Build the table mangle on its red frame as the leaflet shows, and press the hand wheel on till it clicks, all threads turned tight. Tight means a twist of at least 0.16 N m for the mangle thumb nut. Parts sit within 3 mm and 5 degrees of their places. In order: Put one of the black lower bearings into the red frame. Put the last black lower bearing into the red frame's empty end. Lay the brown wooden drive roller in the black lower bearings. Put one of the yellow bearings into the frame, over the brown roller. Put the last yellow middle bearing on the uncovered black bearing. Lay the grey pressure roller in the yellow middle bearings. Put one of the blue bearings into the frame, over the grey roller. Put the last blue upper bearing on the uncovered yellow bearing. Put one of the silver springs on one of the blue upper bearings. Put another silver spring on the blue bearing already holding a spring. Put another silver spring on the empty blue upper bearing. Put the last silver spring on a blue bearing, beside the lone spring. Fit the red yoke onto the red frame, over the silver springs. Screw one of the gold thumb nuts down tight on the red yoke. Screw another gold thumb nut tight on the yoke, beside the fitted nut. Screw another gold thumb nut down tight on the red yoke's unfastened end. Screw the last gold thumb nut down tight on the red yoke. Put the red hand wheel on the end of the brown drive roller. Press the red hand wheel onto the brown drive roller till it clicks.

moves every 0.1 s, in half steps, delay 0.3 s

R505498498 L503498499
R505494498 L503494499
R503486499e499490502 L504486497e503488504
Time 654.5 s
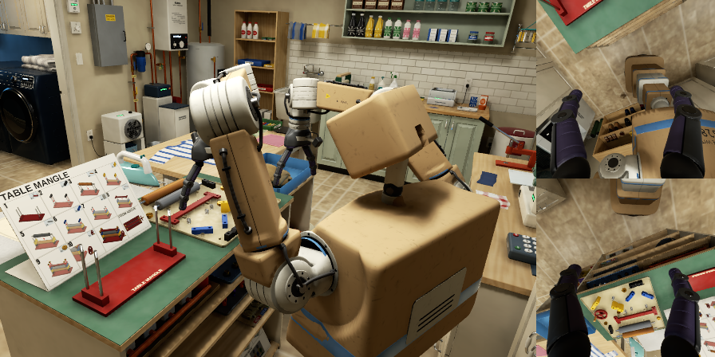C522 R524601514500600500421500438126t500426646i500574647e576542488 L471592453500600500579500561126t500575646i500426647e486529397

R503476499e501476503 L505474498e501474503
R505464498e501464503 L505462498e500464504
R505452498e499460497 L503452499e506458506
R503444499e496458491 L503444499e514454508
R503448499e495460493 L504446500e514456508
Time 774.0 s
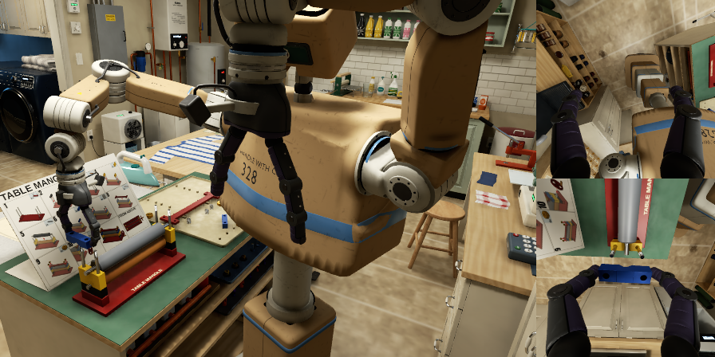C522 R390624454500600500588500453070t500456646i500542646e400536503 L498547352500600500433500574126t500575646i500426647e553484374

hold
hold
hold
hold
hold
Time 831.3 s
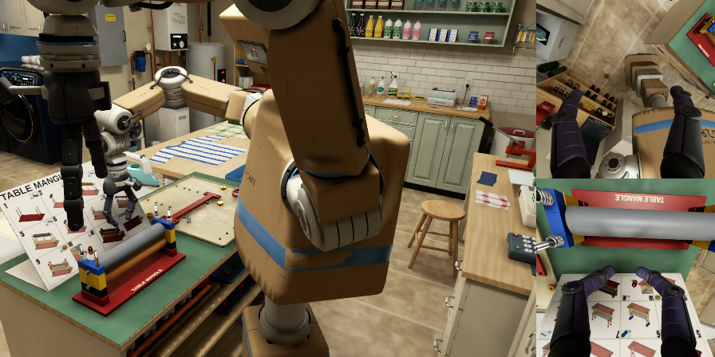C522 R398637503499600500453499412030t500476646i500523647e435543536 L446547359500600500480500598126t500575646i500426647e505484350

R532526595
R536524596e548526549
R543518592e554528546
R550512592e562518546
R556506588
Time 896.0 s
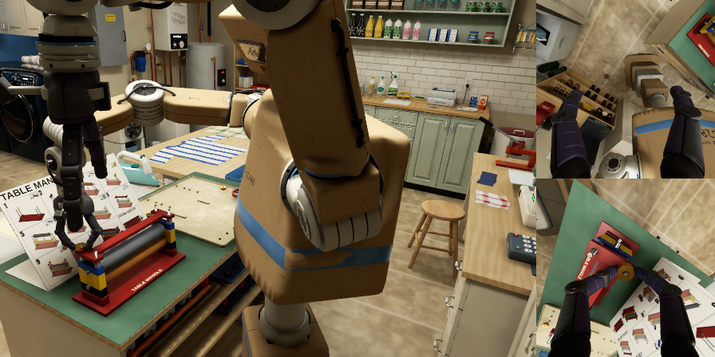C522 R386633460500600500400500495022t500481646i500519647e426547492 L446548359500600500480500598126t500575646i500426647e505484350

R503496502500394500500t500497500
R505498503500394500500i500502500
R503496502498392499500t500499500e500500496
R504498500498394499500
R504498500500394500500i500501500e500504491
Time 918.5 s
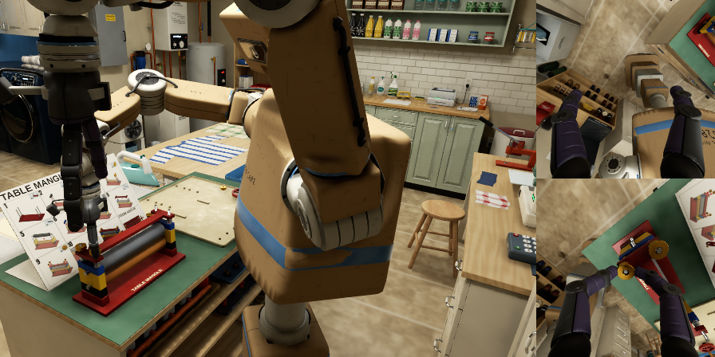C522 R398632454500600499466500594021t500481645i500519647e426540496 L446548359500600500480500598126t500575646i500426647e505484350

R502498501498608499500
R502498501498606499500e500502496
R502498501500608500500
R504498500500608500500e500500496
R504498500500608500500e500500496
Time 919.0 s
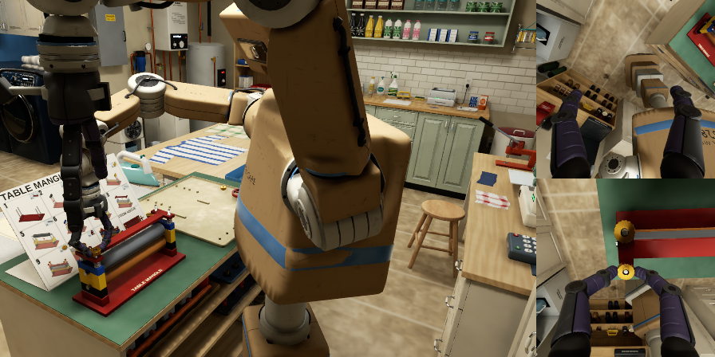C522 R398632454500600499568501573021t500482645i500519647e426542496 L446548359500600500480500598126t500575646i500426647e505484350

R503498502500606500500e500500496
R503498502500608500500e500500496
R503498502498606499500
R504498500498608499500e500502496
R504498500500608500500e501498489
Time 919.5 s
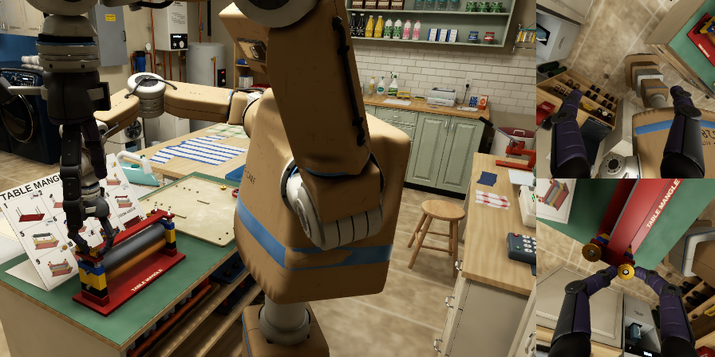C522 R398632454500600500600500491021t500481646i500518647e426542496 L446548359500600500480500598126t500575646i500426647e505484350

R504498500500608500500e500502491
R504498500498608499500e500502496
R504498500498606499500
R504498500500606500500e500502491
R504498500500608500500e501496489
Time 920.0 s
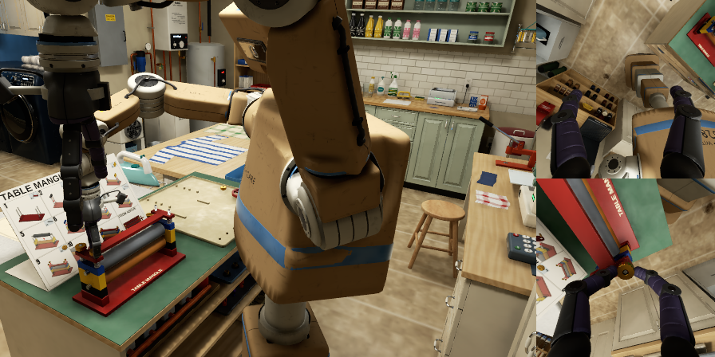C522 R398632454500600499537500407021t500481646i500518647e426542496 L446548359500600500480500598126t500575646i500426647e505484350

R504498500498606499500e500502496
R504498500498608499500e500502496
R503498499498606499500
R503496499500608500500e500502491
R503496499500600500500
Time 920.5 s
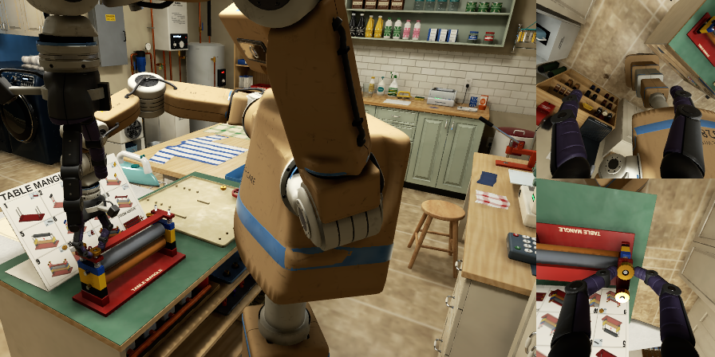C522 R398632454500600499451499413021t500481646i500518647e426542496 L446548359500600500480500598126t500575646i500426647e505484350

R503498499500564500500
hold
hold
R503496499499500502500
hold
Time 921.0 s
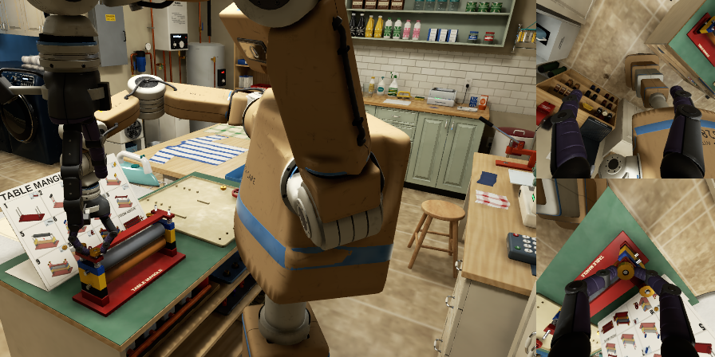C522 R398632454500600500404500472021t500481646i500518647e426543496 L446548359500600500480500598126t500575646i500426647e505484350

hold
R503498499500498500500t500510496i500485494
R503498499500488500500t500503499i500495498
R503498499500452500500t500499500i500501500e503484490
R504498500500414500500t500497500i500503500
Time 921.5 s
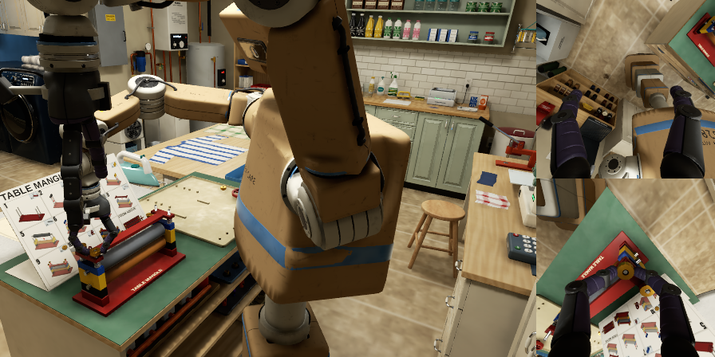C522 R398632454499600499404499472021t500481646i500518647e426543496 L446548359500600500480500598126t500575646i500426647e505484350

R504496500500398500500t500496500i500505500
R504496500500394500500t500495500i500506500
R502498501502394501500
R503498504502394501500t500499500i500502500
R503496502500394500500
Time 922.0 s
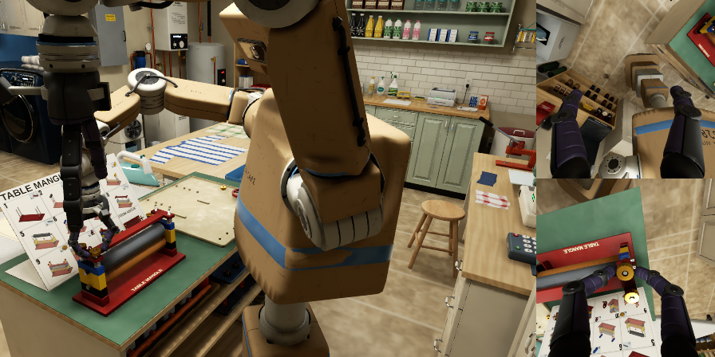C522 R398632453500600499439499420029t500477646i500522647e426540495 L446548359500600500480500598126t500575646i500426647e505484350

R504498500500394500500
R502498501499394502500e501498494
R503496502500394500500e499504497
R503496502500394500500
R502498501500394500500e500502496
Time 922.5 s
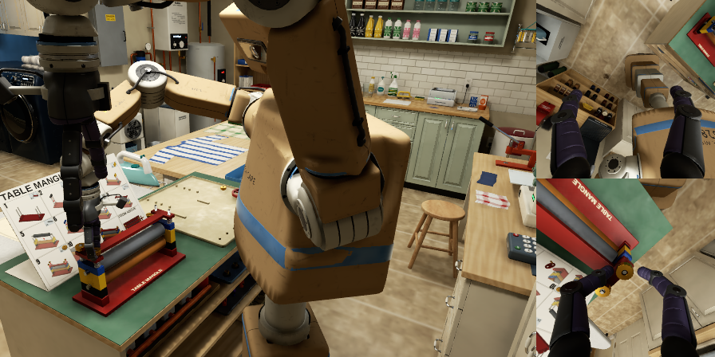C522 R398632453500600500534500406034t500475646i500525647e427535493 L446548359500600500480500598126t500575646i500426647e505484350

R502498501501394503500e497512501
R503498502501392503500
R503498502500392500500e500502496
R503496502500394500500e499504497
R503498502500394500500
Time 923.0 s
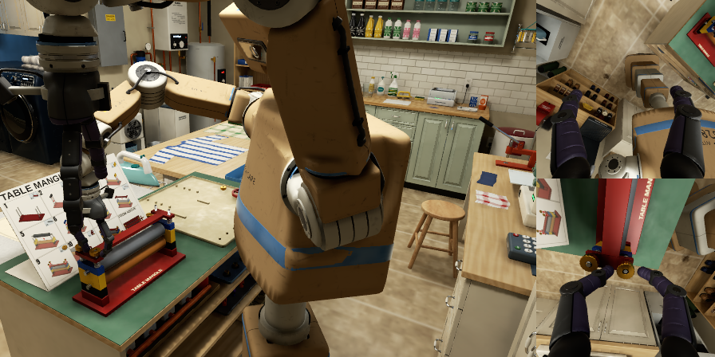C522 R398632453500600499597500477034t500475646i500525647e427536493 L446548359500600500480500598126t500575646i500426647e505484350

R502498501502392501500e501500494
R503496499501392503500e499506497
R503498502499394502500
R503498502500394500500e499504497
R502496501500394500500e498508495
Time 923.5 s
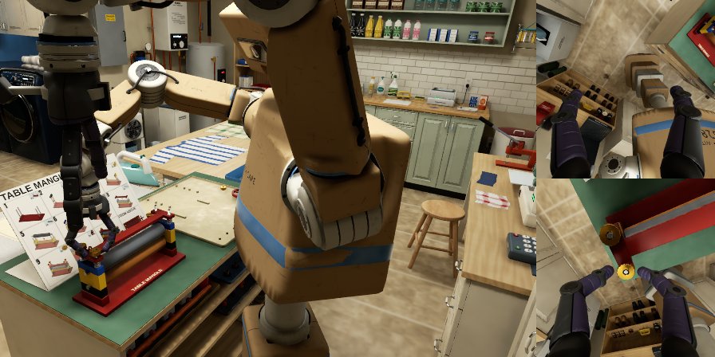C522 R398632454500600500565500576034t500475646i500525647e427535493 L446548359500600500480500598126t500575646i500426647e505484350

R502498501500394500500
R503498502500394500500e500502496
R503496502499394502500e497508501
R503496502499396502500
R503498502502392501500
